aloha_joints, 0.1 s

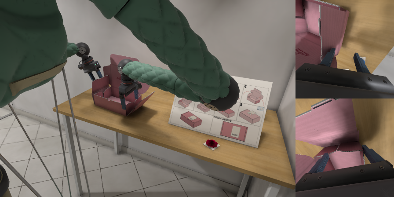R joints 38 35 -74 110 37 -85 -13, 598 -69 70, 16 -1 -99, -98 12 -16, 105. L joints 28 47 -51 107 59 -67 41, 681 215 114, 16 -36 -92, 8 93 -35, 58. Torso joints 911. Base. Camera -229 -554 562, 82 38 -44, 43 -90 3
[0.483, 0.829, -0.884, 1.861, 1.029, -1.165, 0.708, 0.53, 0.660, 0.618, -1.297, 1.925, 0.640, -1.484, -0.224, 0.95, 0.911, 0.000, 0.000, 0.000]

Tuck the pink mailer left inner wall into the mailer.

[0.415, 0.827, -0.845, 1.863, 1.049, -1.012, 0.676, 0.59, 0.658, 0.614, -1.295, 1.905, 0.675, -1.481, -0.244, 0.94, 0.910, 0.000, 0.000, 0.000]
